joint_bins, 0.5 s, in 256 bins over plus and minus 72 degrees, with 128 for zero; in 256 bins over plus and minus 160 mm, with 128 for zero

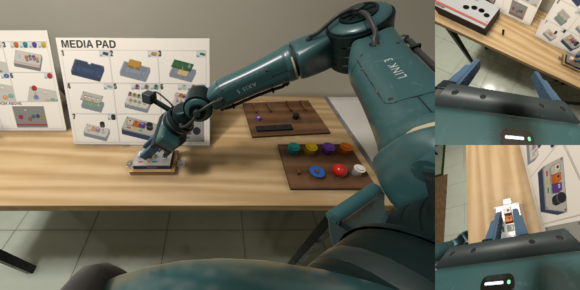R joints 102 38 -124 102 -83 17 -4, 523 -58 57, 34 62 -70, 88 -48 0, 24. L joints -4 56 36 132 -109 84 7, 415 377 208, 74 -19 -64, -25 -97 -1, 110. Torso joints 326. Base. Head -29 45. Camera 101 -39 456, 62 -34 -71, -48 -88 0

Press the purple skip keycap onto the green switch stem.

137 145 139 155 64 165 222 55 128 128 128 128 128 128 128 255 129 128 128 128 128 128
